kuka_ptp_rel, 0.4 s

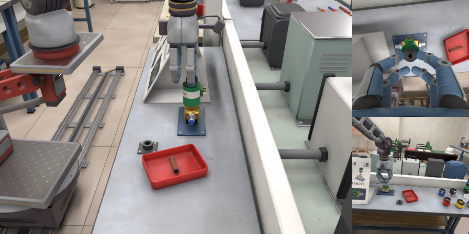R joints 34 34 95 0 51 55, 788 -329 127, 1 0 -100, 2 -100 1, 23, tips 18 -19 147, 18 20 147, -18 9 143, -18 -9 143. Torso joints 370. Base. Camera 866 -1019 463, -12 83 -54, 99 13 -2

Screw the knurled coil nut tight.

PTP_REL {A1 -1.62, A2 0.04, A3 -0.05, A4 -0.32, A5 0.46, A6 50.67}
GRIP(7.5)
SET_thumb({thumb_x 0.1, thumb_y 4.4, thumb_z -1.9})
SET_index({index_x 0.0, index_y -3.8, index_z -1.8})
SET_middle({middle_x 0.0, middle_y -5.3, middle_z -2.1})
SET_ring({ring_x 0.0, ring_y 5.4, ring_z -2.1})
